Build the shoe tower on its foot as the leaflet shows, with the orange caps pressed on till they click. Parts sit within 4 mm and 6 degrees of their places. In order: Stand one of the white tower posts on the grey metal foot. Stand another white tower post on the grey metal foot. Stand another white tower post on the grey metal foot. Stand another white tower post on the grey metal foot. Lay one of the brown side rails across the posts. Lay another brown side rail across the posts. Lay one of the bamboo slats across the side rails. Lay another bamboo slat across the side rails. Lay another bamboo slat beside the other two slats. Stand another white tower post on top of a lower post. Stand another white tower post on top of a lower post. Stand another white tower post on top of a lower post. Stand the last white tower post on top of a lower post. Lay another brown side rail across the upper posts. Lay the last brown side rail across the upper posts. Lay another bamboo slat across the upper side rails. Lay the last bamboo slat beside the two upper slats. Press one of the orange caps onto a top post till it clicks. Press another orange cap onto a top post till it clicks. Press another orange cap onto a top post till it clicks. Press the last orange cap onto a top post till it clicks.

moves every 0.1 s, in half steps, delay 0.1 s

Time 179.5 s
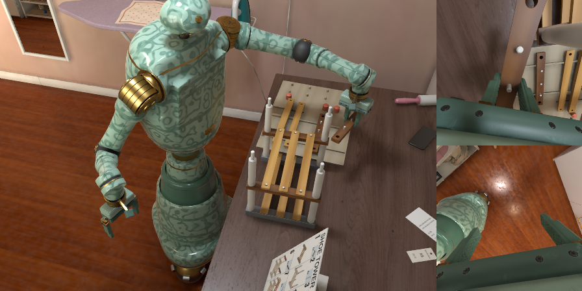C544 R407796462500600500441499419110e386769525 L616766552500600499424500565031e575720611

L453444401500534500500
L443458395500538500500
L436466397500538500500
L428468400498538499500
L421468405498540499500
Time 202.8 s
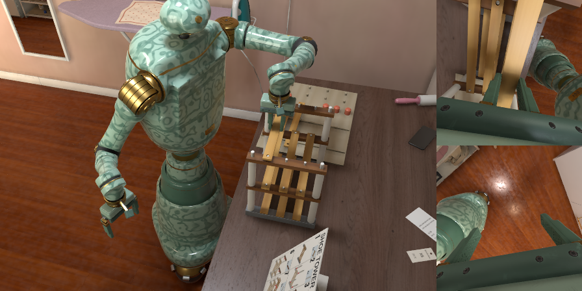C544 R407796462500600500441500419110e386769525 L540744522499600499404499528029e570705587

hold
L500502500498500499500
hold
hold
L500500500
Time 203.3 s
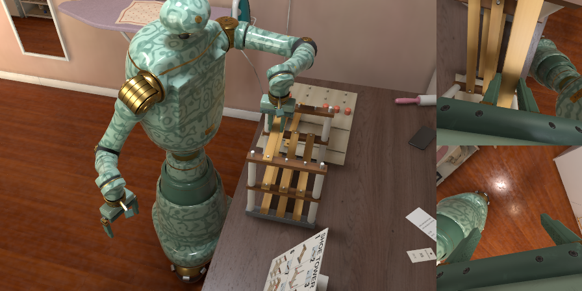C544 R407796462500600500441500419110e386769525 L540745522500600499404500528029e570705587

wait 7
L500500500500500500515
hold
hold
L500484503
L500462506
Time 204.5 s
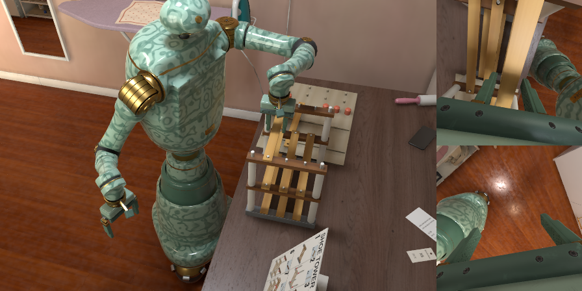C544 R407796462500600500441500419110e386769525 L540745522499600499404500528044e570705587

L516458527
L538468560
L553482591500502500500e530498597
L559494609e527510616
L558504616502502501500e519512628
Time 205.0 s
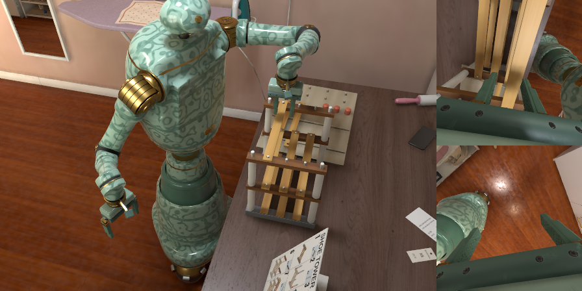C544 R407796462500600500441500419110e386769525 L549737537500600498404500528044e575700600

L551506621e506512630
L542520619503502500500e495522625
L535542612503502500500
L526568602503502500500
L521586592
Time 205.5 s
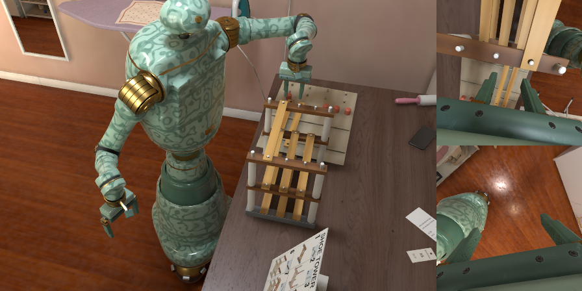C544 R407796462500600500441500419110e386770525 L561743568499600498405500530044e575706634

L513594588
L511594589503502500500
L508594589
L503594588
L501592588500502500500
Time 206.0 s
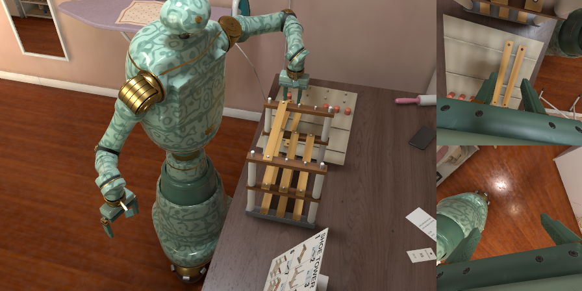C544 R407796462500600500441500419110e386769525 L564769592499600499405499531044e563715662

L499592587
L496588581
L494582577500502500500
L493564563
L493546544
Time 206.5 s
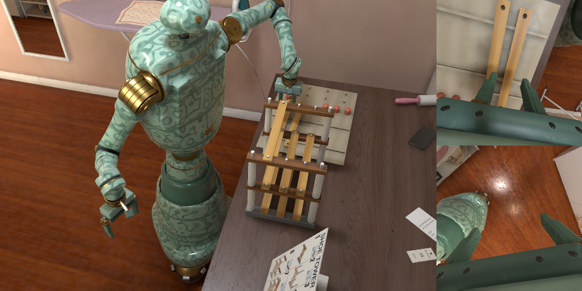C544 R407796462500600500441500419110e386770525 L563794614498600500405499533044e551707677

L495526524
L498510511
hold
hold
L500502497
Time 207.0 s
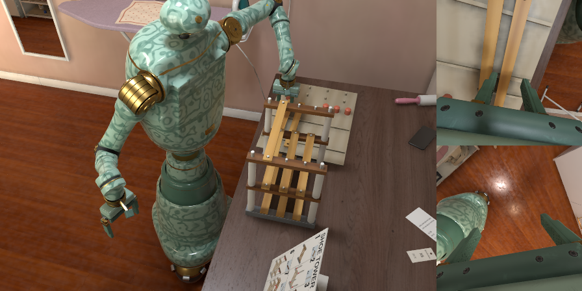C544 R407796462500600500441500419110e386770525 L562799619499600499405499533044e549705679

L501514498
L501530498501500498500
L501544498
L501552498
L500552500
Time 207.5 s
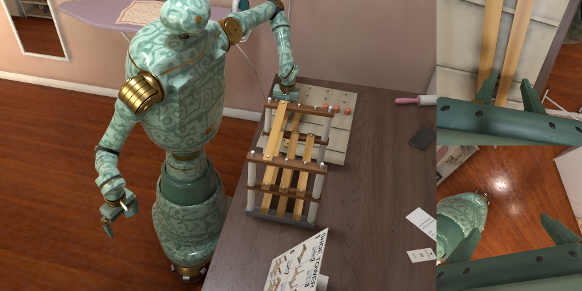C544 R407796462500600500441500419110e386770525 L563806618499600500405499532044e550709677

L500546500
L500536500
L500530500
L502524501
L500520500
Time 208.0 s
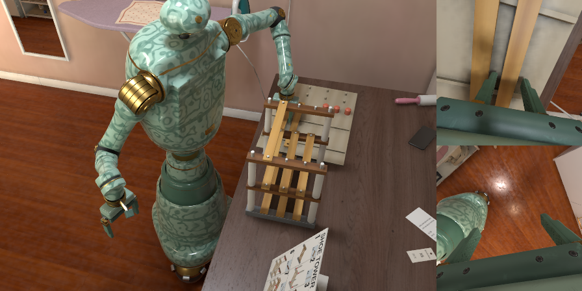C544 R407796462500600500441500419110e386769525 L563817618499600500405499533044e552717674

hold
hold
hold
L500500500500502500460
L500500500500502500460
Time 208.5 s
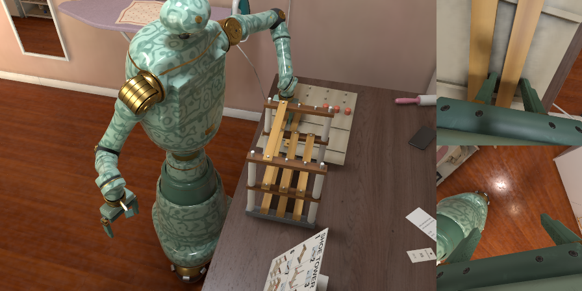C544 R407796462500600500441500419110e386769525 L563819618499600500405499533041e552718673

L500500500500500500471
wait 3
L500476500
L500450500
L502422494
L506404487500500500500
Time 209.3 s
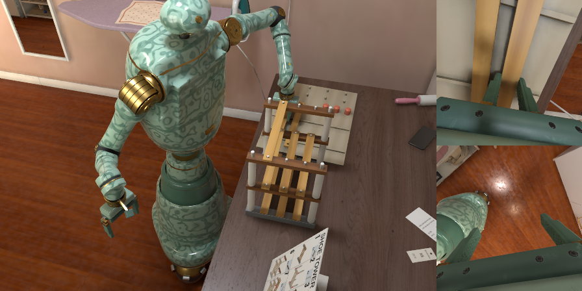C544 R407796462500600500441500419110e386770525 L563814618500600500406500533029e552715675

L513390479
L517382475
L516380472500498500500
L515380471
L515380468
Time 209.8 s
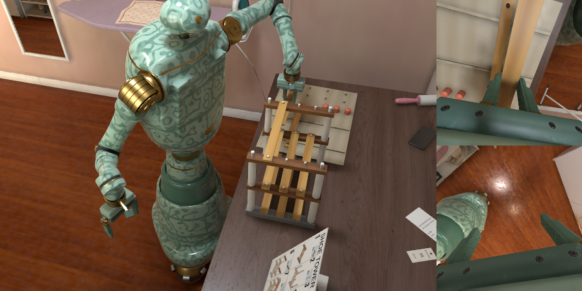C544 R407796462500600500441500419110e386770525 L566788613500600500406500533029e549703678

L515382468
L513382466
L512382465
L514386456500498503500e552526447
L516398442e566520424
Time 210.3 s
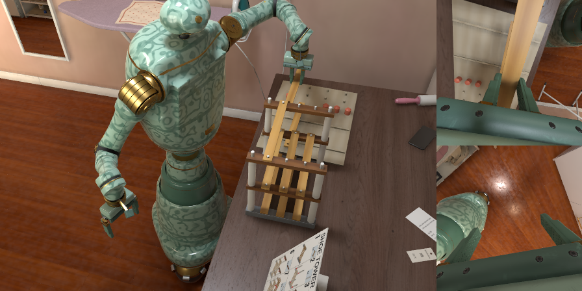C544 R407796462500600500441500419110e386770525 L570752604500600500405501532029e553704674

L519434414500498500500e574508400
L520472388e571494387
L515490376e560480385
L509496373498498499500
L504496374
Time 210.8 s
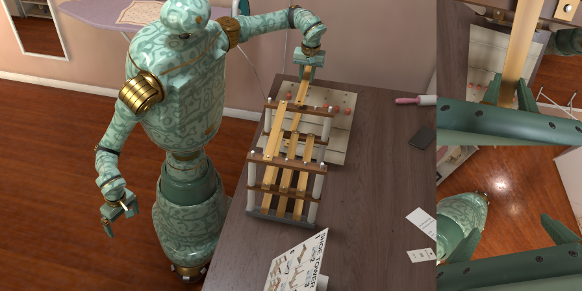C544 R407796462500600500441499419110e386770525 L575737580499600501405499531029e571705648

L498498374498498499500
L494498373498498499500
L488500373
L483500374496498499500e493506377
L481500375e483506379
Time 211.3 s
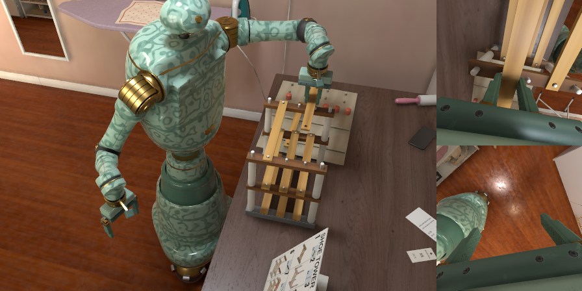C544 R407796462500600500441499419110e386769525 L574737546499600501404499529029e577702615

L481500385498498499500e475502388
L482502399498498499500e470502403
L485510423e474510430
L489518451
L494514479
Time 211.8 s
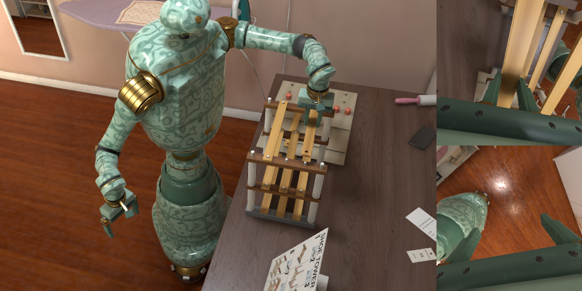C544 R407796462500600500441500419110e386770525 L569738518500600501404500528029e571703587

L498504493
hold
hold
hold
L498504499
L497508497500498503500
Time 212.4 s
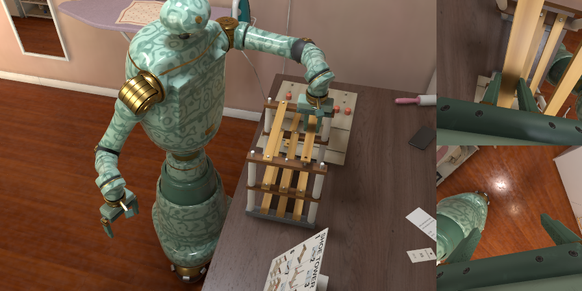C544 R407796462500600500441500419110e386770525 L569740515500600500404500528029e569705585

L498510499
L500510500500500500500
L500510500
L500510500
L500510500
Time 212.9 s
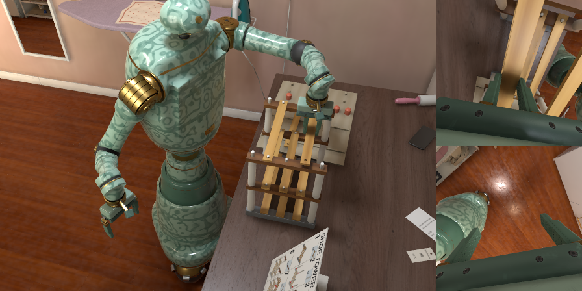C544 R407796462500600500441500419110e386770525 L569742514499600500404499527029e569706584

L499510502
L499510502
L500508500
L500504500
hold
